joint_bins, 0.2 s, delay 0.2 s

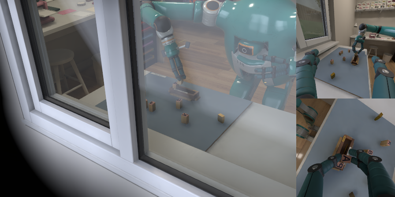R joints 95 85 -55 117 108 -68 26, 481 -165 858, 7 45 -89, 87 41 27, 18, tips 0 -18 146, 12 15 146, -12 18 147. L joints 38 62 14 122 -57 50 -133, 481 168 989, 33 -94 -7, -95 -32 -2, 126, tips 0 75 145, 12 -74 147, -12 -74 147. Torso joints 330. Camera 1596 551 1521, -67 -55 -50, -61 79 -5

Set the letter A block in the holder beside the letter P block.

126 128 127 127 128 130 131 32 128 127 128 128 128 128 128 128 128 128 128 128 128 128 128 128 255 128 128 128 128 128 128 128 128 128 128
